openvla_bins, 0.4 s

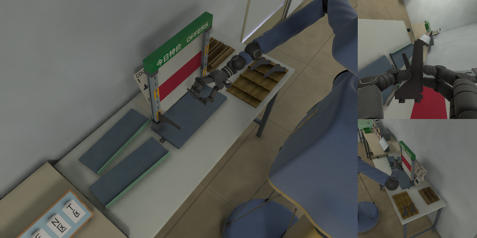R 90 -106 1466, -76 65 -6, -43 -57 -69, 24, tips 0 -26 160, 15 19 160, -15 22 161. Base. Camera 1399, -1 -58 -81

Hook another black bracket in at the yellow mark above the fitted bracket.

74 146 77 123 78 142 15 128 129 127 128 128 128 128 128 128 128 128 128
